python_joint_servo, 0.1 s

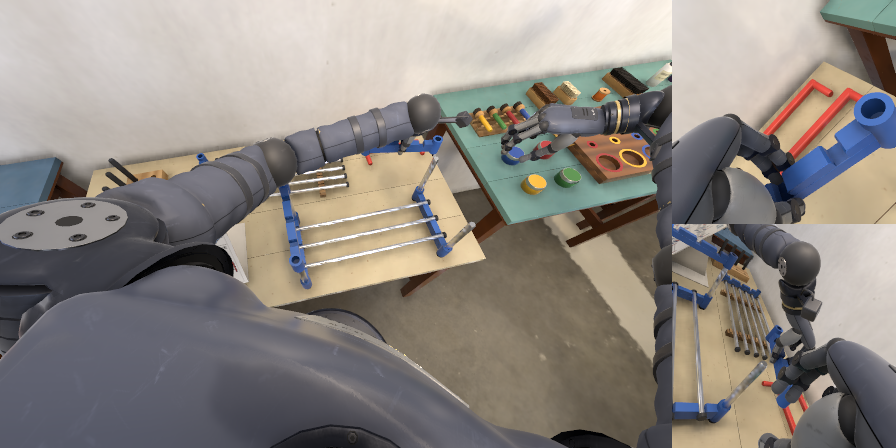R joints 71 24 -48 36 109 -95 -88, 640 -177 265, -5 34 -94, -11 93 34, 36, tips 15 21 124, 24 72 126, 6 72 125, -10 40 66, -21 39 60. L joints 55 11 -60 74 15 -87 72, 659 79 156, 1 1 -100, -91 -41 -1, 12, tips 16 -31 124, 24 -59 125, 6 -58 125, -10 -43 56, -22 -42 51. Torso joints 693. Base. Head 25 63. Camera 108 27 684, 41 19 -89, 42 -91 0
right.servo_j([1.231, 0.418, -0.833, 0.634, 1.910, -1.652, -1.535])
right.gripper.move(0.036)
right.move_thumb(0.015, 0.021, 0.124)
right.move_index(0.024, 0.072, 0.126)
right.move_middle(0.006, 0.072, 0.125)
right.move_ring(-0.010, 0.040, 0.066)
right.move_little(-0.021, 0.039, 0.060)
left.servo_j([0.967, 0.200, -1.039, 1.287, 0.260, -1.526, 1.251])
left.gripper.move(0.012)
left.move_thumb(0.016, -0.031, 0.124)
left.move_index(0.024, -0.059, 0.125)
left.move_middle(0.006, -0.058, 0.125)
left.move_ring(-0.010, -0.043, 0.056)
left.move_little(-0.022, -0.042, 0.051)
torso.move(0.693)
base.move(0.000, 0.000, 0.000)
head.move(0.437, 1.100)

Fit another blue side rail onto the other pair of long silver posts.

right.servo_j([1.230, 0.419, -0.833, 0.634, 1.910, -1.651, -1.535])
right.move_thumb(0.015, 0.020, 0.124)
right.move_middle(0.005, 0.072, 0.125)
right.move_little(-0.021, 0.040, 0.059)
left.servo_j([1.024, 0.232, -0.988, 1.387, 0.314, -1.632, 1.187])
left.gripper.move(0.001)
left.move_thumb(0.018, -0.059, 0.113)
left.move_index(0.022, -0.046, 0.120)
left.move_middle(0.005, -0.044, 0.119)
